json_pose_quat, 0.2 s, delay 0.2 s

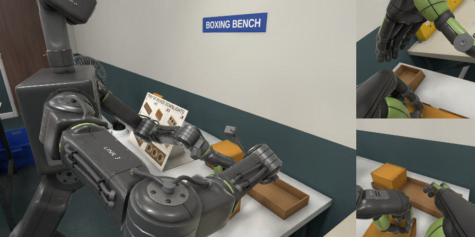R 471 -205 184, -26 53 -81, 90 44 0, 96, tips 15 -36 107, 21 130 107, 4 130 108, -13 130 105, -30 122 87. L 476 -165 109, 11 -22 -97, -94 31 -17, 0, tips 14 -41 121, 19 -51 125, 7 -44 67, -10 -41 59, -22 -41 54. Base. Camera 134 -746 613, 27 90 -36, 95 -30 -3
{"right": {"position": [0.471, -0.205, 0.184], "rotation": [0.263, -0.504, -0.806, -0.166], "gripper": 0.096, "thumb": [0.015, -0.036, 0.107], "index": [0.021, 0.130, 0.107], "middle": [0.004, 0.130, 0.108], "ring": [-0.013, 0.130, 0.105], "little": [-0.030, 0.122, 0.087]}, "left": {"position": [0.476, -0.165, 0.109], "rotation": [0.019, 0.577, -0.808, 0.120], "gripper": 0.000, "thumb": [0.014, -0.041, 0.121], "index": [0.019, -0.051, 0.125], "middle": [0.007, -0.044, 0.067], "ring": [-0.010, -0.041, 0.059], "little": [-0.022, -0.041, 0.054]}, "base": [0.000, 0.000, 0.000]}

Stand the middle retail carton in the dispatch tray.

{"right": {"thumb": [0.015, -0.036, 0.106], "index": [0.021, 0.129, 0.107], "little": [-0.030, 0.125, 0.083]}, "left": {"position": [0.474, -0.153, 0.143], "rotation": [0.017, 0.577, -0.808, 0.115], "thumb": [0.015, -0.038, 0.124], "index": [0.017, -0.052, 0.126], "middle": [0.007, -0.043, 0.074], "ring": [-0.010, -0.040, 0.066], "little": [-0.021, -0.039, 0.059]}}
